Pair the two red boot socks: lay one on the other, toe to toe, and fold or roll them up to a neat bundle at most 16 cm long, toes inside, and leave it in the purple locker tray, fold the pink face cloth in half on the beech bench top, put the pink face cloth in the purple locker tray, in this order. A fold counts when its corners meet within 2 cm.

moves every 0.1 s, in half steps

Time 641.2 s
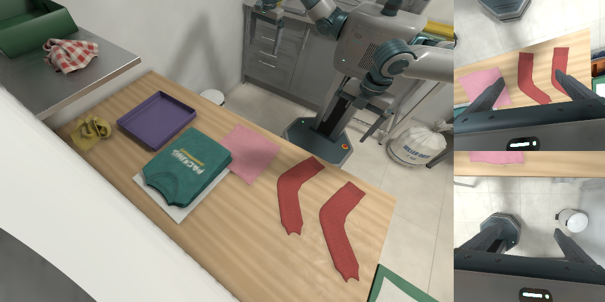C555 R545632491500600500429500571128e560559575 L605639368500600500571500430128e689584368

R503498501 L503498501
B502502499
B508508498
B515516496
B523525493
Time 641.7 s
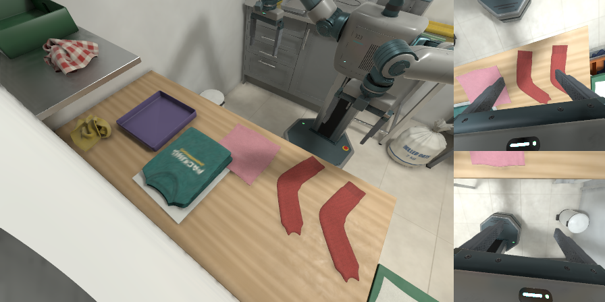C555 R545632488500600500430500571128e560559572 L603639364500600500570500429128e688584364

B531532491
B537538489
B542543488
B545547486
B548549485
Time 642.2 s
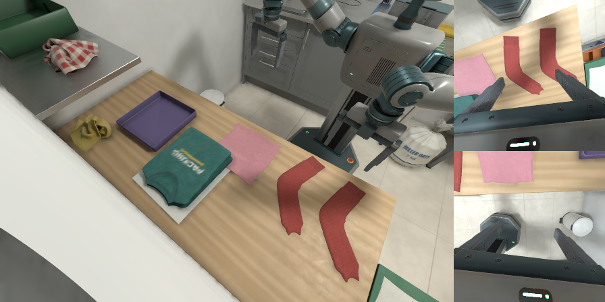C555 R544632464500600500433500574128e563559549 L597639337500600500567500426128e683584337

B549550485
B549550486
B547549487
B544546487
B539541488
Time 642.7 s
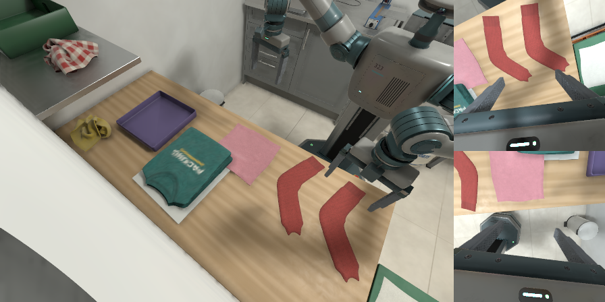C555 R542632436500600500437500577128e565559521 L589640307500600500563500423128e674584303

B533535490
B527528492
B520521494
B512513496
hold
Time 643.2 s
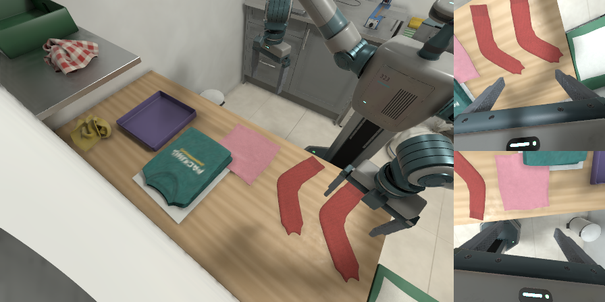C555 R541632424500600500439500579128e566559506 L584640294500600500562500421128e669584285

hold
hold
hold
hold
hold
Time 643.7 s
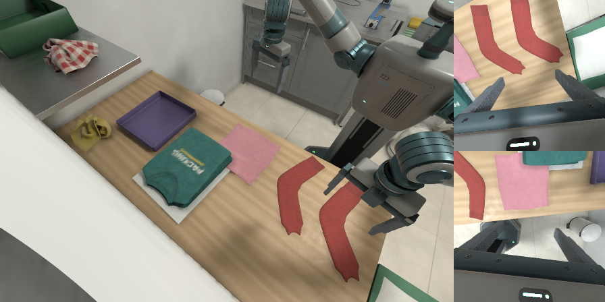C555 R541632424500600500439500579128e566559506 L584640294500600500562500421128e668584285

hold
hold
hold
hold
hold
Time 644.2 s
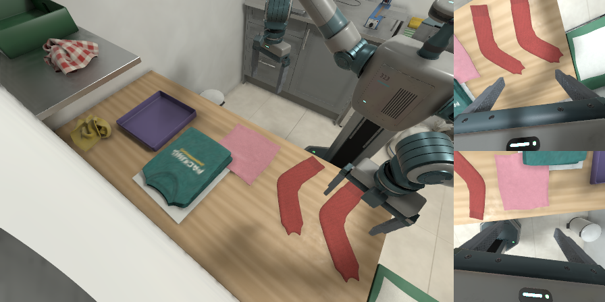C555 R541632424500600500439500579128e566559506 L584639294500600500562500421128e668584285

L515524491500488500460
L530550479500476500460
L551584463500462500460
L565604450500452500460
L576618441500446500460
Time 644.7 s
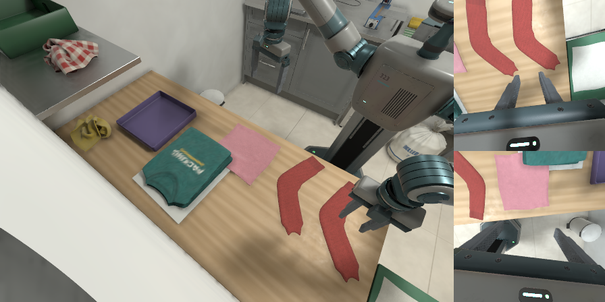C555 R541632424500600500439500579128e566559506 L591652289500600500576500435035e674589280

L581624438500442500483e578558450
L583626437500440500500e578558455
L582626440500440500500e575556461
L577630442500440500500e570560465
L572634447500440500500e564562471
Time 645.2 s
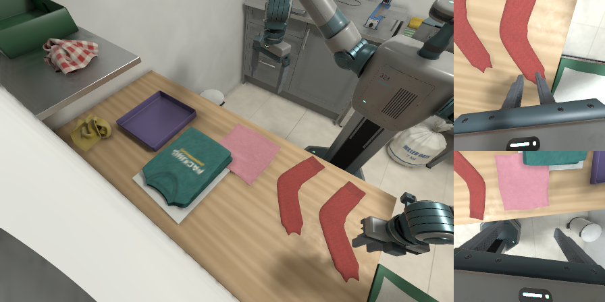C555 R541632424500600500439500579128e566559506 L607677277500600500596500471031e690600271

L560636454500440500500e546564476
L550634466500444500500e535564481
L534618478500452500500e516556488
L522596485500462500500
L511560495
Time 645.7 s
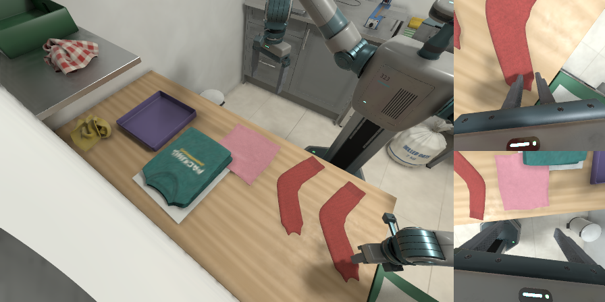C555 R541632424500600500439500579128e566559506 L615701271500600500600500504031e697611267

L505532497498488501500
hold
hold
L503498501
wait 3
L501496502
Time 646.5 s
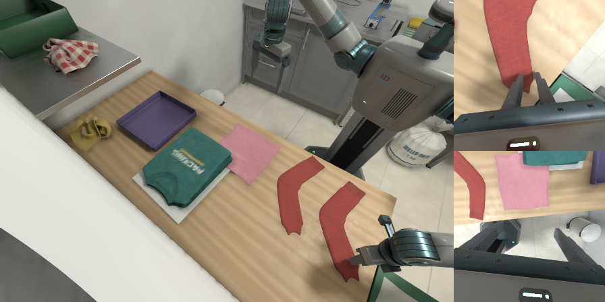C555 R541632424500600500439500579128e566559506 L615704271500600500600500508031e697613267

L503496501
hold
L503496501
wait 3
R502498504
R501498506498502501500
R498498510496504500500
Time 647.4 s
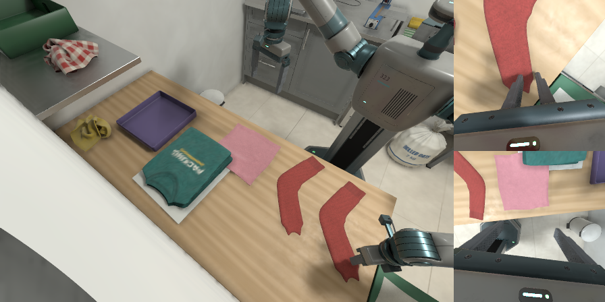C555 R541632424500600500439500579128e566559506 L615704271500600500600500508031e697613267

R496498515496506500500
R494496520494508501500e506506522
R492496526494508501500e511506528
R491498528491510500500e512510536
R491500533488512499500e512516541
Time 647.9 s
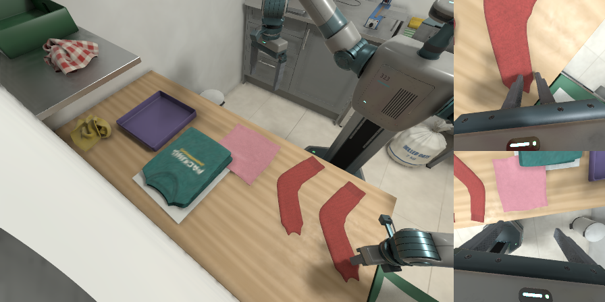C555 R539632428500600496443504582128e567561512 L615704271500600500600500508031e697613267

R489500534487514500500e513522547
R488502536486516498500e514526553
R489504538484516499500e515532557
R490506540483516497500e517538560
R492510539480516496500e516544563
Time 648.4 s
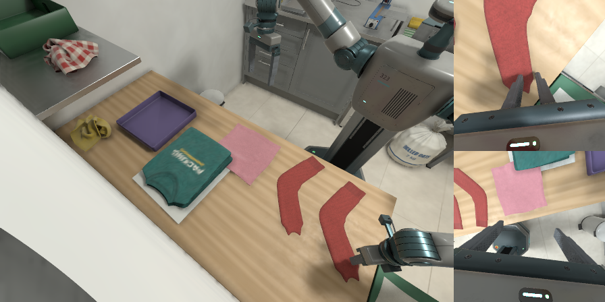C555 R536633436501599484452514587128e570567523 L615704271500600500600500508031e697613267

R493514536478516495500e516550563
R494516534478516495500e515558566
R496520530475516494500e514566564
R498524523474516492500e513570560
R501528517473516490500e508578556
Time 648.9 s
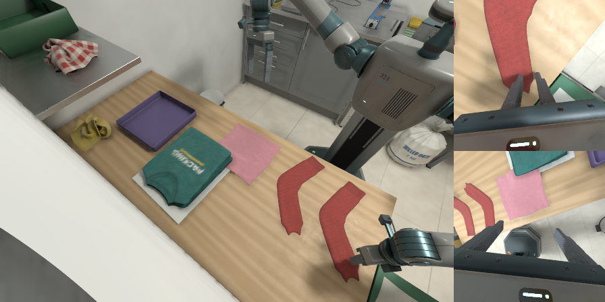C555 R535637442503595468463531588128e574579537 L615704271500600500600500508031e697613267

R502532510471514489500e507584552
R505534502471512489500e502592547
R510536493470510487500e499596540
R515536484472510487500e495598531
R519538478475508483500
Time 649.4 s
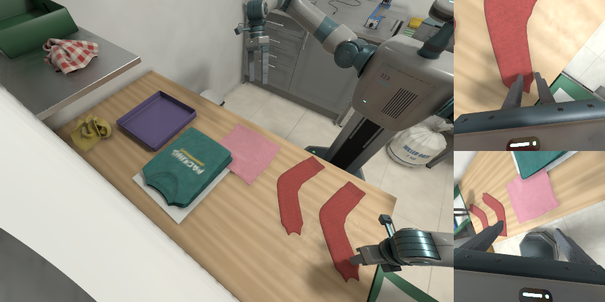C555 R536644441507586449474551582128e575598547 L615704271500600500600500508031e697613267

R521538470476506482500
R526540466479502483500e477604502
R532540461483500482500e471608496
R536540455485498483500e466606485
R541540450489496481500e461604474
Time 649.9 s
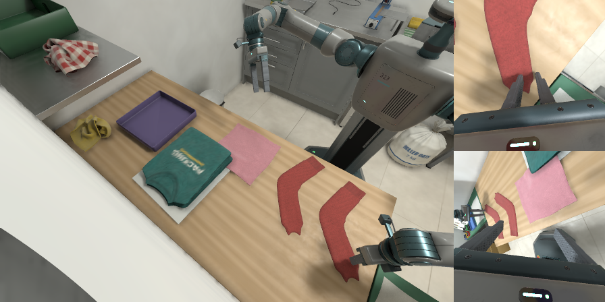C555 R541652434516577439482564575128e571617548 L615703271500600500600500508031e697613267

R545540446493494481500e455600464
R548536442496490482500e449594453
R550532437499488483500e444584440
R555526433501486484500e442578432
R557522427505484487500e438566423
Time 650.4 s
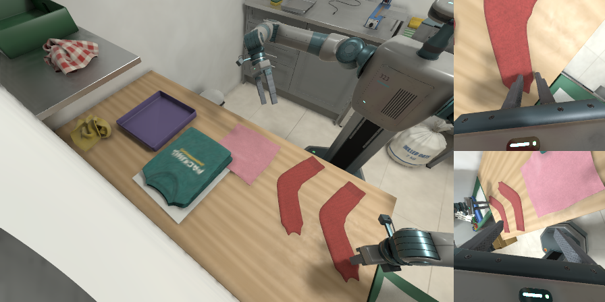C555 R550659422530573439485567573128e562634539 L615703271500600500600500508031e697613267

R559518427507482490500e437552417
R560516426507480492500e436540410 L503500501
R561510428509480496500e437526408
R562506429511480499500e439518401
R564504433512480503500e441504402
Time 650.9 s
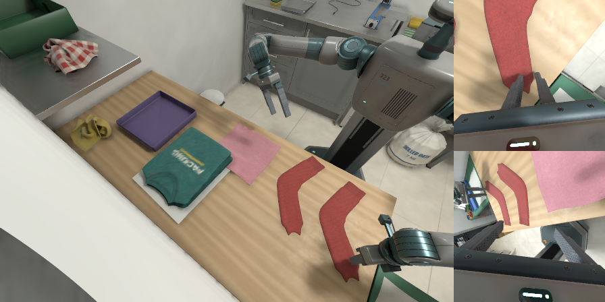C555 R561662408540575448478563575128e550641523 L615704271500600500600500508031e697613267

R561502436515480504500e443496396
R559500442516480506500e447486395
R557498447518480509500e450474397
R552498451517480514500e455466398
R550498457518482516500e460456399
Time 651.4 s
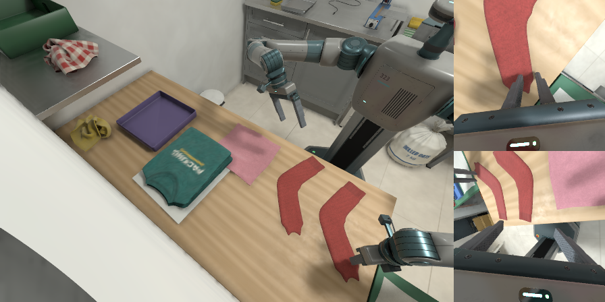C555 R571663398542582461466554577128e540638503 L615704271500600500600500508031e697613267

R546496461519482518500e464448404
R540498468517484518500e472444407
R536496472518486520500e476444410
R532496479519488522500e480442414
R525496482517490523500e487436420
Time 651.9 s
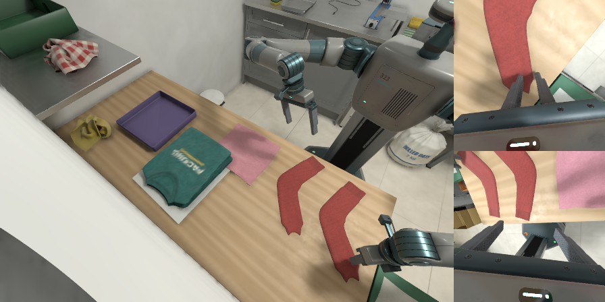C555 R580663391533592478451537579128e535628484 L615704271500600500600500508031e697613267

R522494485517490523500e491434427
R516496488515492524500e496432434
R512494492515492524500e498438435
R508494494515494524500e500440443
R505494497513496523500e505442445
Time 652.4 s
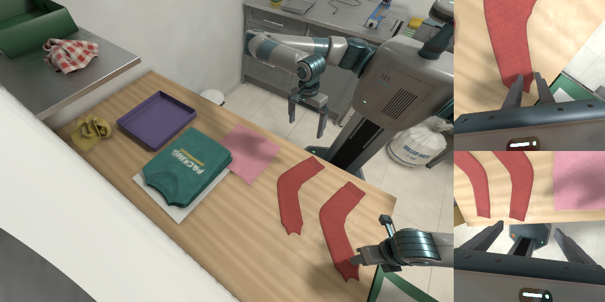C555 R582662388519598490442520579128e534615471 L615704271500600500600500508031e697613267

R504494498512496521500e508442450
R502494499511498519500
R500492500510498517500e508454461
R498494501508498516500e509460467
R496494502507498515500
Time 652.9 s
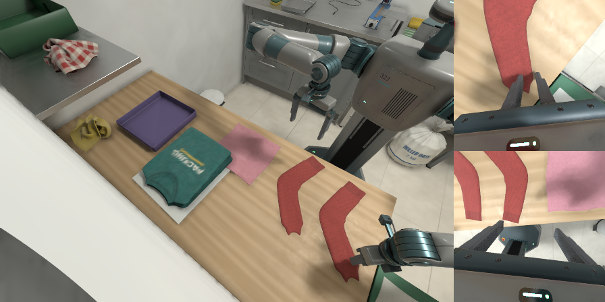C555 R582661388507600497439507579128e535604463 L615704271500600500600500508031e697613267

R499494503506498513500
R499494503505500511500e507472481
R499496503504500509500
hold
hold
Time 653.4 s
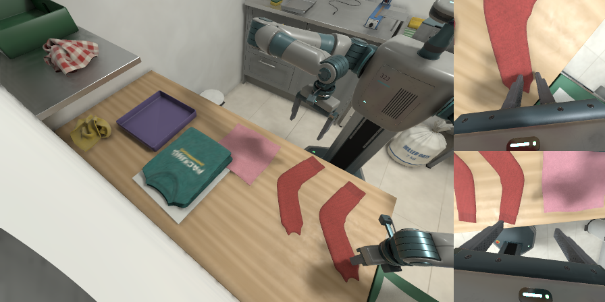C555 R582660388500600500438500579128e537599460 L615704271500600500600500508031e697613267

R501498502
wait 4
R502496504
hold
hold
hold
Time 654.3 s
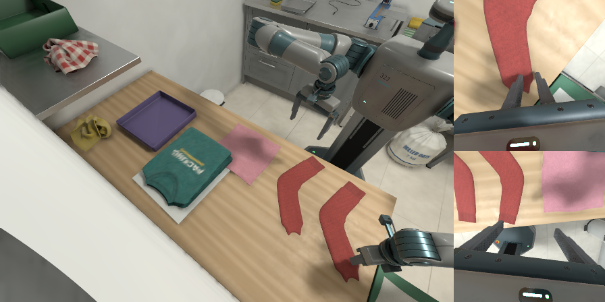C555 R582660388500600500438500579128e537599459 L615704271500600500600500508031e697613267

R520510486500500500460
R542524467500500500460
R570538441500500500460
R588546424500500500460e520510372
R600548412500500500460e529512354
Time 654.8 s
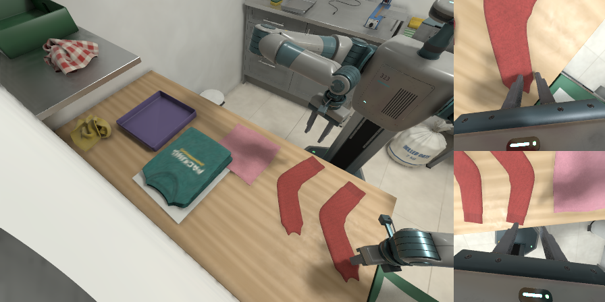C555 R592666379500600501438499579044e538600447 L615704271500600500600500508031e697613267

R608548406498500501475e538510350
R612548404e547516348
R614548403e556518350
R612548404e563522356
R611548402
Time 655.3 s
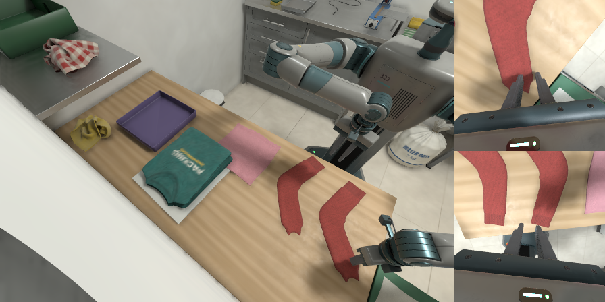C555 R614676360499600501438499579030e548601417 L615704271500600500600500508031e697613267

R610552405
R610556405
R607562408
R602572411
R589582421
